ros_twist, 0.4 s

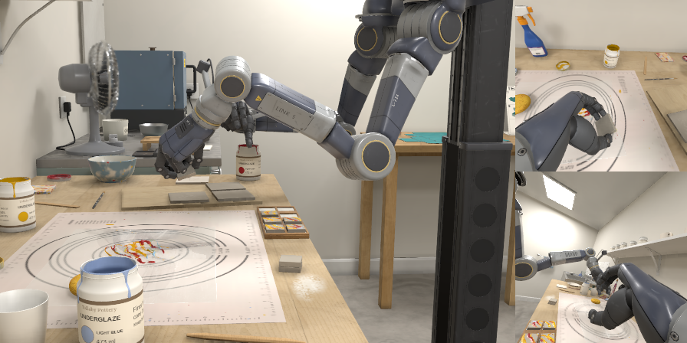R 453 3 1056, -9 85 -51, 32 51 80, 49, tips 15 15 124, 24 79 125, 7 78 125, -10 41 66, -21 39 60. L 584 228 1011, -5 -62 -78, -94 -22 24, 33, tips 15 -22 124, 23 -71 125, 6 -71 125, -10 -43 56, -22 -42 51. Base. Camera 486 1407 1206, -5 -98 -17, -100 5 0

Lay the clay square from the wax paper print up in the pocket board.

right_twist: {linear: {x: 0.036, y: -0.053, z: 0.055}, angular: {x: 0.66, y: 0.18, z: -0.16}}
right_gripper: {position: 0.049}
right_thumb: {thumb_x: 0.000, thumb_y: 0.000, thumb_z: 0.000}
right_index: {index_x: 0.000, index_y: 0.000, index_z: 0.000}
right_middle: {middle_x: 0.000, middle_y: 0.000, middle_z: 0.000}
right_ring: {ring_x: 0.000, ring_y: 0.000, ring_z: 0.000}
right_little: {little_x: 0.000, little_y: 0.000, little_z: 0.000}
left_twist: {linear: {x: -0.081, y: -0.135, z: 0.070}, angular: {x: -0.69, y: 0.10, z: 0.09}}
left_gripper: {position: 0.018}
left_thumb: {thumb_x: 0.000, thumb_y: 0.000, thumb_z: 0.000}
left_index: {index_x: 0.000, index_y: 0.000, index_z: 0.000}
left_middle: {middle_x: 0.000, middle_y: 0.000, middle_z: 0.000}
left_ring: {ring_x: 0.000, ring_y: 0.000, ring_z: 0.000}
left_little: {little_x: 0.000, little_y: 0.000, little_z: 0.000}
cmd_vel: {linear: {x: 0.000, y: 0.000}, angular: {z: 0.000}}
